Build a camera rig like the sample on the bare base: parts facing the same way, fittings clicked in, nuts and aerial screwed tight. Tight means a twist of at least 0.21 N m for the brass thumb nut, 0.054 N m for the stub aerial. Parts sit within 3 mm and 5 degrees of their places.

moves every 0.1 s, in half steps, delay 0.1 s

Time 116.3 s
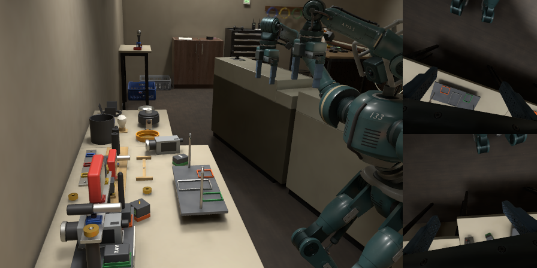C521 R569581619501600501531501405110e619550669 L586562534500600501531501405110e649538507

hold
R500496500 L500496500
R500486500e500486500 L500486500e500486500
R500472500e500472500 L500474500e501470498
R500460500e500460500 L500460500e501458498
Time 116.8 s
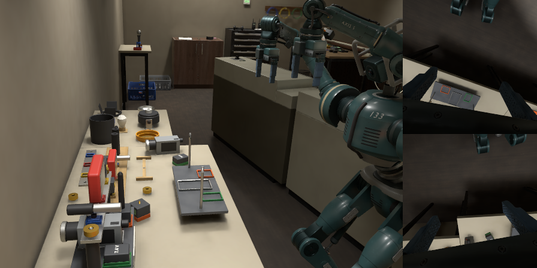C521 R569578619501600501531501405110e619549669 L586560535500600501531501405110e649538507

R500452500e501454498 L500450500e499458504
R500444500e501452496 L500444500e496458507
R500450500e501454498 L500450500e497458503
R500458500e500456500 L500458500e500456500
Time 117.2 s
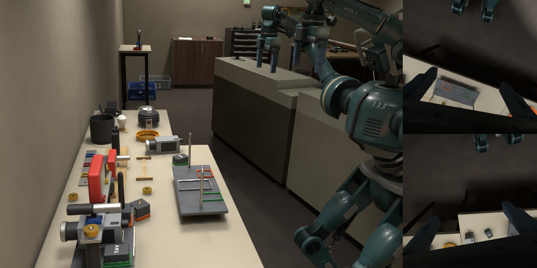C521 R569568619500600501531500405110e619539668 L586549534500600501531501405110e648529508

R500460500e500458500 L500460500e501456498
R500458500e500458500 L500458500e500458500
R500458500e500458500 L500458500e500458500
R500460500e499458502 L500460500e500458500
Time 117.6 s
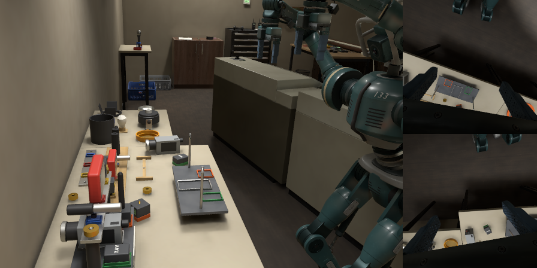C521 R569558619501600501531501405110e619528668 L586539534500600501531501405110e648518508

R500458500e500458500 L500458500e500458500
R500458500e500458500 L500458500e500458500
R500458500e500458500 L500458500e500458500
R500460500e499458502 L500460500e500458500
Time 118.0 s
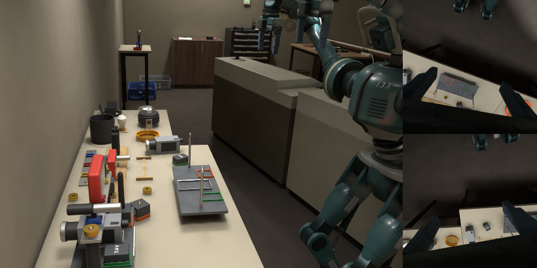C521 R569550619501600501531501405110e619521668 L586532534500600501531501405110e648511508

R500466500e499462504 L500466500e504456495
R500480500e498470506 L500478500e504464493
R500492500
hold
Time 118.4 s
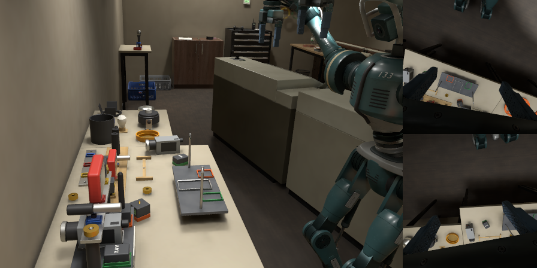C521 R569544619501600501531501405110e619513669 L586526534500600501531501405110e649502507

hold
hold
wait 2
R499500502500502500500
R499498508500506500500
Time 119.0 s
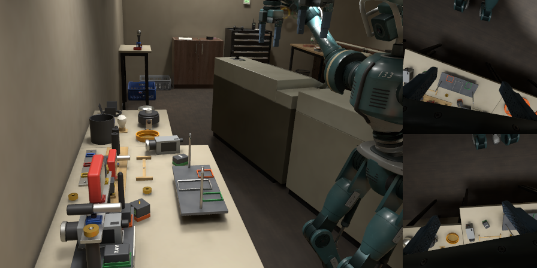C521 R569544619501600501531501405110e619513669 L586526534500600501531501405110e649502507

R501498515499510502500
R501496523499516504500
R502496532499522504500e520502515
R502496539499526502500e526500517
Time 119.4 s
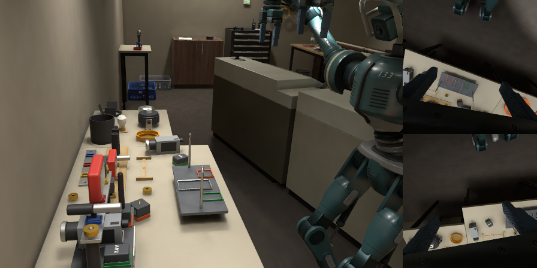C521 R569544622499600500524500403110e620514671 L586526534500600501531501405110e649502507

R505496544499530504500e527504521
R505498550497534503500e529510526
R507502557495538503500e532514530
R508504559495542503500e534516532
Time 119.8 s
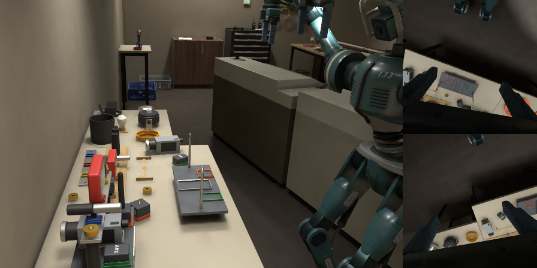C521 R570543632497600499500499400110e628516677 L586526534500600501531501405110e649502507

R511506563495546503500e537520535
R514510566493550502500e537524535
R514514566490552499500e539530536
R516520566488552498500e537534535
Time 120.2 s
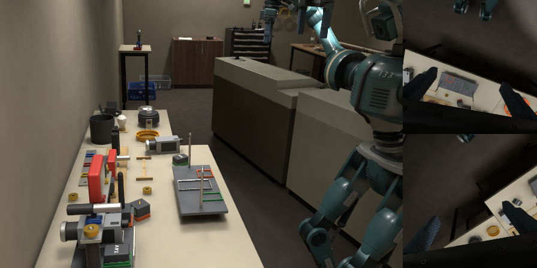C521 R573545646494600495466494406110e636521685 L586526534500600501531501405110e649502507

R517526564489554496500e534538536
R517534558487554496500e532544536
R517540552485554493500e529550535
R515544545486552491500e523554533
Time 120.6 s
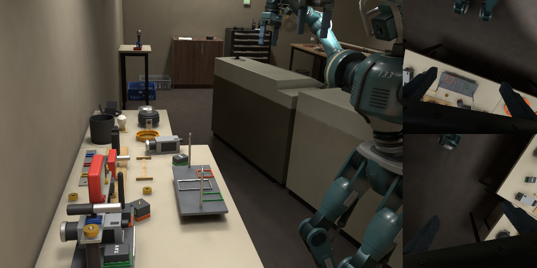C521 R576550657494599489436488424110e641528691 L586526534500600501531501405110e649502507

R513548538485552489500e517558531
R512554529485550487500e512558527
R508556520484548484500e507560523
R503556509486546485500e499562521
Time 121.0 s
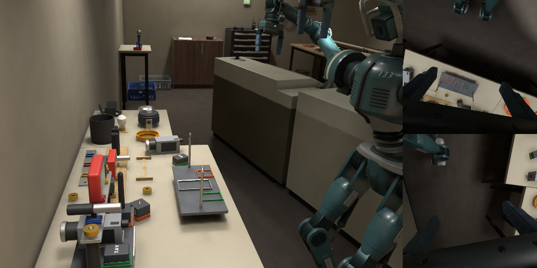C521 R579562666495598479410487459110e645543699 L586526534500600501531501405110e649502507

R497556501487546483500e491558516
R494556492488546479500e481560513
R490556484490546478500e476556509
R487552477494544479500e471552505
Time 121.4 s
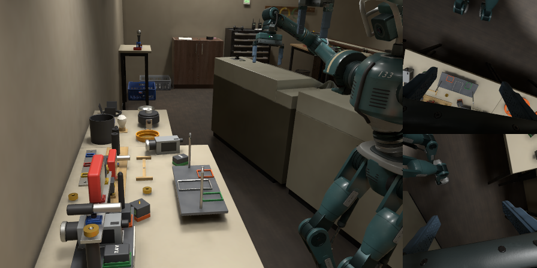C521 R578572666499596471401496488110e644553701 L586526534500600501531501405110e649502507

R485546470496540480500e466546501
R482542465499540479500e463538498
R479540462503544478500e459534497
R477536461505546478500e456526494
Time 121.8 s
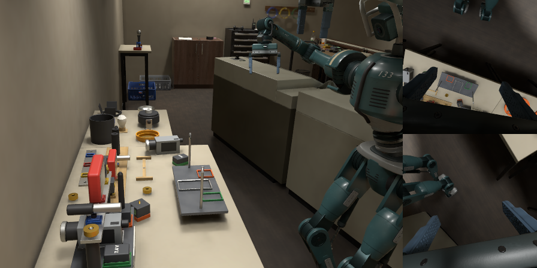C521 R575584659505595468403513523110e634564701 L586526534500600501531501405110e649502507

R477530461508546482500e456516492
R479526462510546482500e457510490
R479520462513544485500
R480514466514542490500
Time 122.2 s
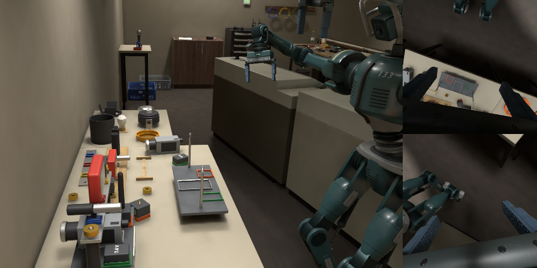C521 R571589651508596472416521550110e627566699 L586526534500600501531501405110e649502507

R481512468515540492500e463496486
R484508472515538492500e465494484
R485506476515536494500e471482486 Le501496496
R485502480515534499500e477480486
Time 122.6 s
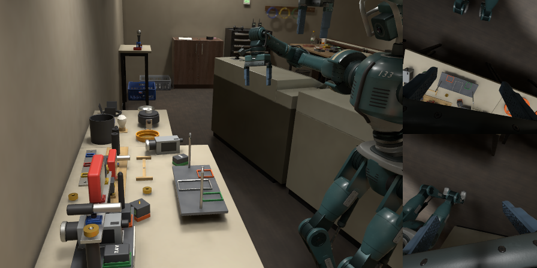C521 R567592644507598481436519575110e619566696 L586525535500600501531501405110e649501507

R485498482516536501500e478476484
R488498486516534501500e481476487
R490498491513528500500e488480492
R492498493510524501500e490482492
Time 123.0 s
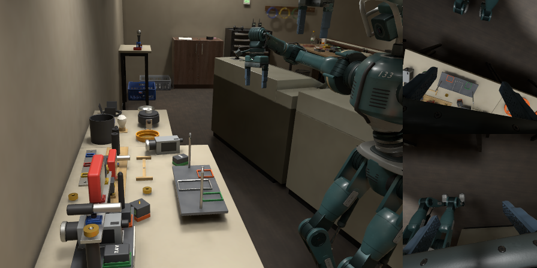C521 R564592641504600491456510589110e615562693 L586526534500600501531501405110e649502507

R493498496510520503500
R494496498510516503500
R494496498506514502500
R496498499504510501500
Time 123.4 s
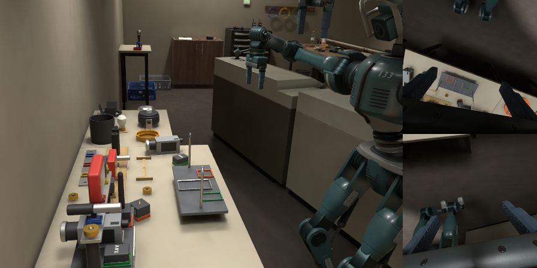C521 R562591640501600498470502595110e613559692 L586526534500600501531501405110e649502507

R498500499504506501500
hold
hold
hold
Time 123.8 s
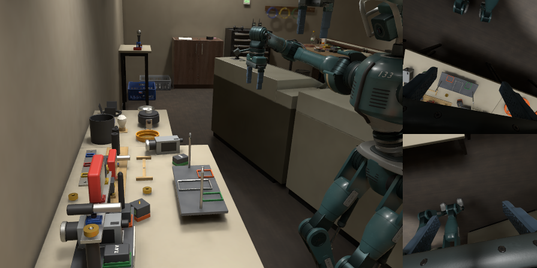C521 R562591640500600500475500597110e612558691 L586526534500600501531501405110e649502507

B503501499
B509502498
R498500499 B518504497
B528505495
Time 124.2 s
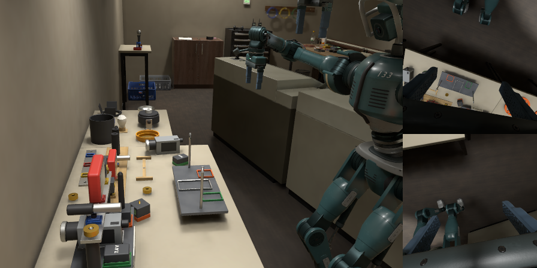C521 R560591639500600500475500597110e611558691 L584525534499600501531501405110e647502506

B537507493
B544509492
B551510491
B557511489
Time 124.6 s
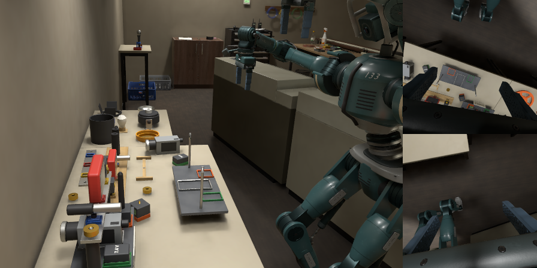C521 R547591633500600500477500597110e600558685 L569525528499600501529501404110e633502500

B562512488
B565513488
B568514487
B570514487
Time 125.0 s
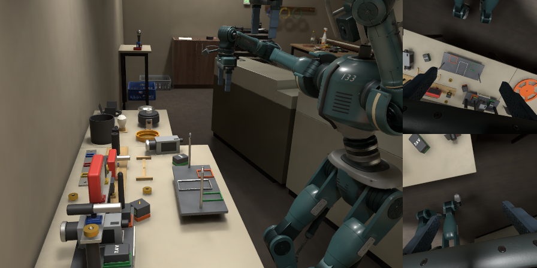C521 R525591625500600500481500598110e581558675 L543526518500600501526501403110e608502489

B571514487
B570513487
B568513487
B565512488
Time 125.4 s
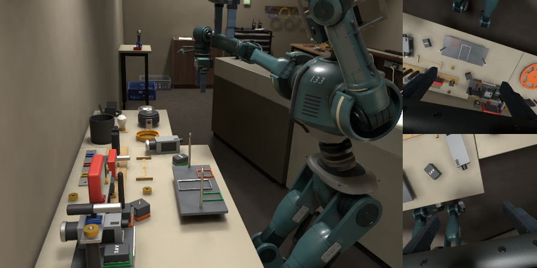C521 R498591615500600500485500599110e553558661 L511526508500600501522501402110e571502474

B561512488
B556511489
B549510491
B542509492
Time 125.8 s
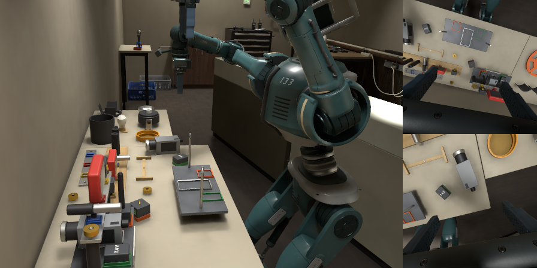C521 R480591610500600500488500599110e538558655 L490526502500600501519501402110e552502468

B535507493
B527505495
B518503497
B508502499
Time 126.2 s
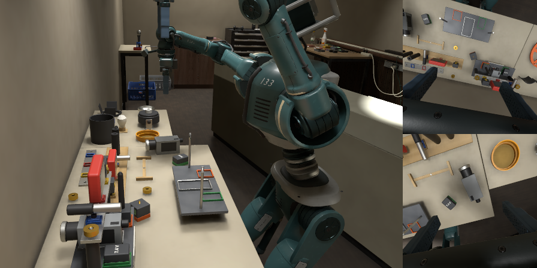C521 R467591606500600500490500599110e525558650 L476526499500600501517501401110e534502462

hold
hold
hold
hold
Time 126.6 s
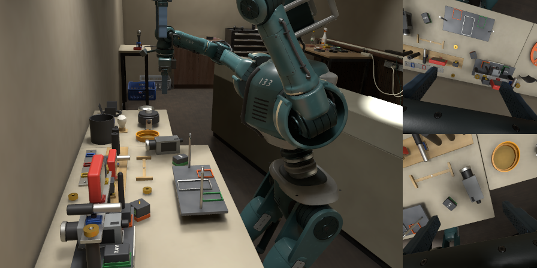C521 R468591606500600500490500599110e525558650 L476525498500600501517501401110e534502462

hold
hold
R502520501500498500466
R501546503500496500500
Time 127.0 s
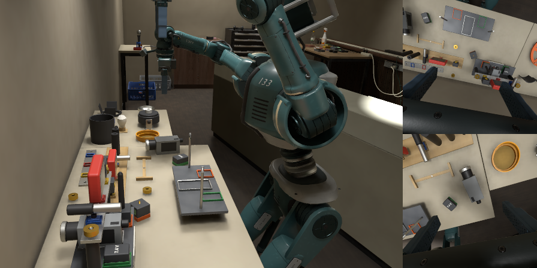C521 R468591606500600500489500599110e525558650 L476526498500600501517501401110e534502462

R503584505500492500500
R504612508500488500500
R503628509500486500500
R503630509499486502500
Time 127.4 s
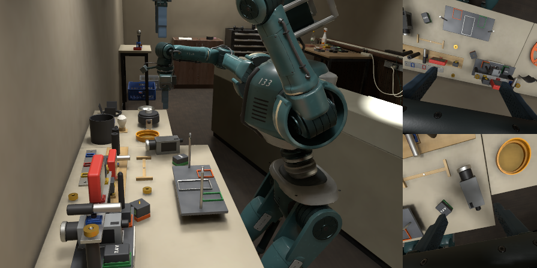C521 R468614607501600500481500598076e529565652 L476526498500600501517501401110e534502462

R504628508499486502500
R504620508500488500500
R503588505500492500500
R501552503
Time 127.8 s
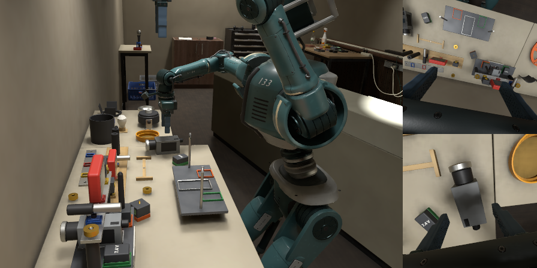C521 R469637609501600500473500596076e529568652 L476526498500600501517501401110e534502462

R500520500
hold
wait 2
R500500500
R501508498500498500500
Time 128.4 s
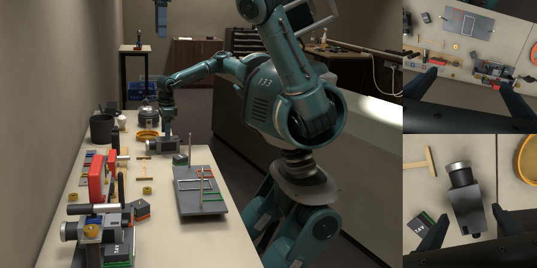C521 R469641609500600500473500596076e529568652 L476526498500600501517501401110e534502462

R501520498
R499536497500498500500
R499548497e484500497
R501548498e484500497
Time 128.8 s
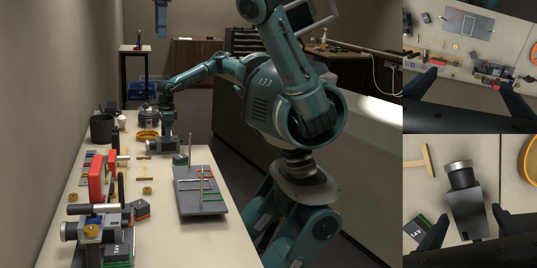C521 R469648608500600500471500596076e527569651 L476526498500600501517501401110e534502462

R500536500e488500498
R500522500e494502500
Re497500501
R500502500
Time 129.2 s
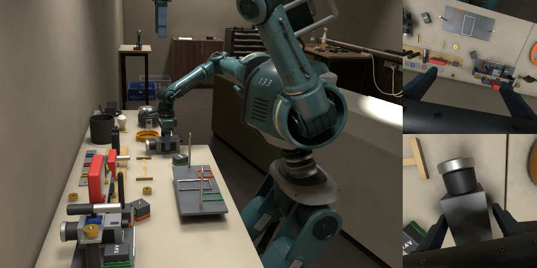C521 R469653608500600500471500596076e525569650 L476526498500600501517501401110e534502462

hold
hold
R500500500500500500468
hold
hold
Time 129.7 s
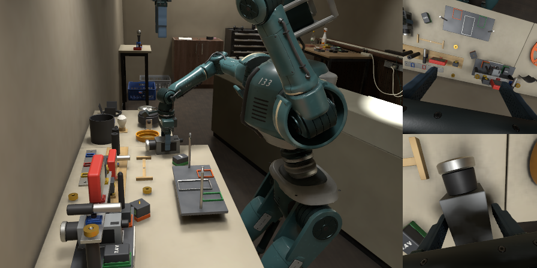C521 R469653608500600500471500596070e525569650 L476526498500600501517501401110e534502462

hold
hold
hold
R500492500
R500478500
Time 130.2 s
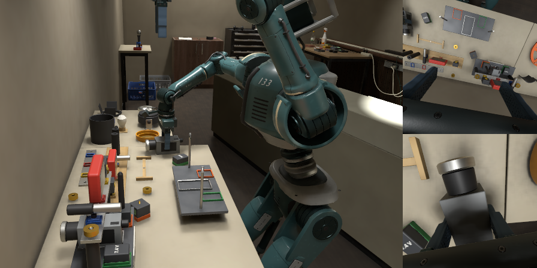C521 R470653608500600500471500596056e525569650 L476526498500600501517501401110e534502462

R487456483
R468434456499502502500
R453426426500504500500e437472469
R448432403500504500500e413464451
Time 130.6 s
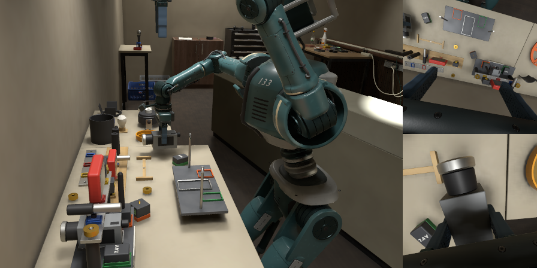C521 R465643603500600500472500596056e523567649 L476525499500600501517501401110e534502462

R453446388500504500500e410464441
R464456377e414470434
R479462371500504500500e417474425
R497466368e428474424
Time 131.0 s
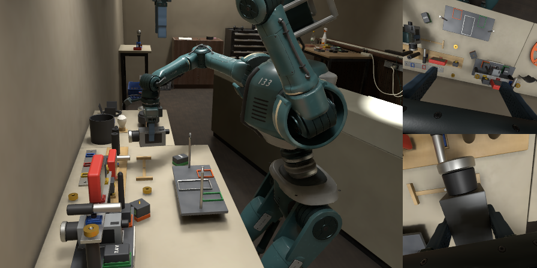C521 R456632575500600501475500597056e500559633 L476526498500600501517501401110e534502462

R515472370498504499500e437480423
R531478371497504501500e447478424
R549482375497504501500
R566488383500504500500
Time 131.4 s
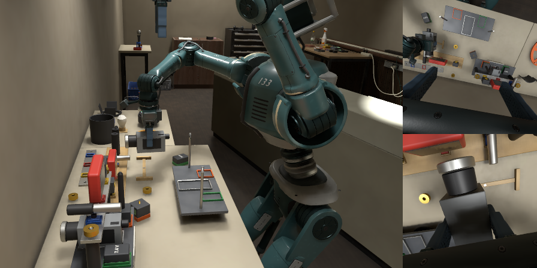C521 R462627548499600500478500598056e488555617 L476526498500600501517501401110e534502462

R580490391
R590496399500504500500
R599502408498504499500
R605508417499504497500e479492411
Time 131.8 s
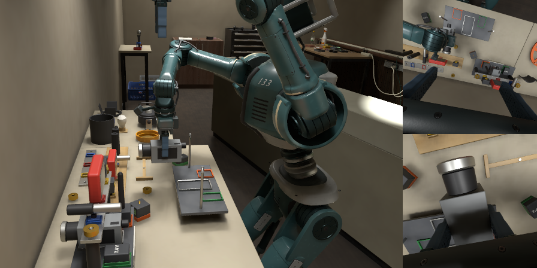C521 R480627527499600500481500598056e481552599 L476526498500600501517501401110e534502462

R603514429499504497500e484490413
R596522443500504500500e487502416
R571530462e491512438
R535532482e494516467
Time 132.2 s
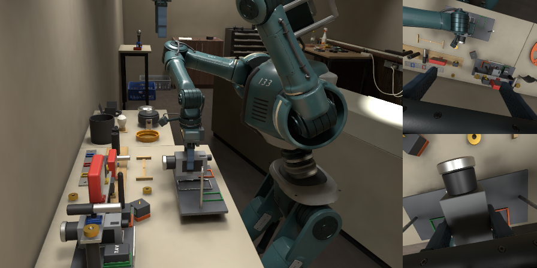C521 R498630515499600500483500599056e479552586 L476526498500600501517501401110e534502462

R508522496
R499510502
hold
hold
